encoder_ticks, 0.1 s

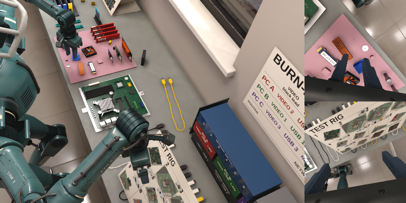R joints 121 65 -87 89 98 -112 28, 446 -401 362, 17 -1 -98, -3 -100 0, 110. L joints 95 86 -101 136 86 -85 -86, 299 320 96, 0 -1 -100, -70 72 -1, 31. Torso joints 322. Base. Camera 296 -757 1170, 23 55 -80, 96 -25 11
3421,2792,1063,3063,3167,769,2362,110,3125,3029,896,3592,3024,1084,1069,31,322,0,0,2048

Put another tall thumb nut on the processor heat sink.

3421,2791,1063,3063,3167,769,2362,110,3103,3160,905,3553,3011,1087,1167,31,322,0,0,2048
